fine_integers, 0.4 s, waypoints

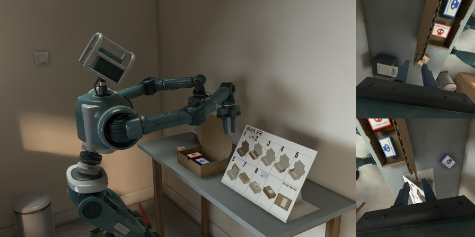R 601 -128 228, 2 -8 -100, 99 14 1, 33. L 564 157 229, -1 8 -100, -99 -13 0, 33. Base. Camera -238 -1634 811, 34 90 -29, 93 -36 -3
60144,-12782,22839,20168,23151,-699,3262,56381,15652,22852,-23226,20289,933,3256,0,0,0

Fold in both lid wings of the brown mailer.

60613,-13261,19463,20269,23058,-697,3262,56342,16672,19600,-23294,20155,804,3256,7,14,1
